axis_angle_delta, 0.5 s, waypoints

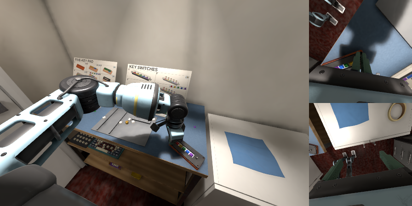R 414 -377 200, 0 0 -100, 0 -100 0, 110. L 490 43 35, 0 0 -100, 90 44 0, 5. Base. Camera 194 28 470, 76 25 -60, 32 -95 0

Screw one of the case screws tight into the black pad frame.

right position: 0.0 0.0 0.0
left position: -0.1 0.0 -0.1; rotation: 0.15 0.12 0.98 0.3; gripper: 2.0
base: 0.0 0.0 0.0
